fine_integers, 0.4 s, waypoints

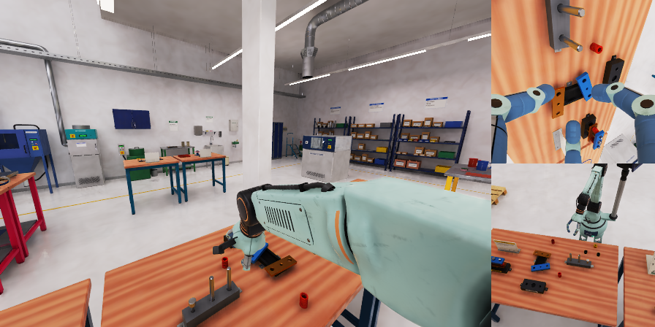R 436 -122 269, 50 -21 -84, 70 -48 53, 46, tips 0 -31 146, 27 15 147, -27 16 147. Base. Head -36 12. Camera 50 155 637, 79 -58 -20, -59 -81 0
43620,-12159,26865,23334,12668,4841,4589,0,-3098,14647,2665,1539,14666,-2692,1553,14665,0,0,0,-6302,2008

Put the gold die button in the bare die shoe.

46092,-10080,22151,22128,16375,4173,4641,0,-3115,14650,2700,1569,14646,-2727,1582,14646,-4,1,0,-6313,1984
